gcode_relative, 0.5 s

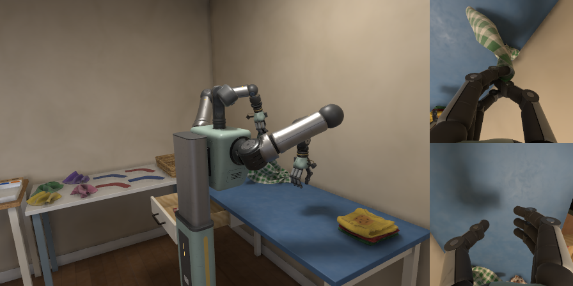R 462 -152 1022, 0 0 -100, -100 6 0, 44, tips 0 -31 145, 23 30 147, 0 30 146, -23 30 147. L 598 317 1228, 30 1 -96, 85 45 27, 0, tips 0 -4 139, 23 5 142, 0 -14 150, -23 6 141. Base. Camera -647 -1148 1559, 49 84 -21, 86 -51 -5

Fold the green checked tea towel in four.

T1 G91 G1 X0.0 Y0.0 Z0.0 A0.0 B0.0 C0.0 S44.2
T2 G91 G1 X-19.4 Y-52.5 Z54.2 A6.8 B-2.2 C-17.0 S0.0
T2 M100 (thumb) 0.0 -2.3 -0.5
T2 M100 (index) 0.0 1.1 0.4
T2 M100 (middle) 0.0 0.9 -0.6
T2 M100 (ring) 0.0 1.8 -1.0
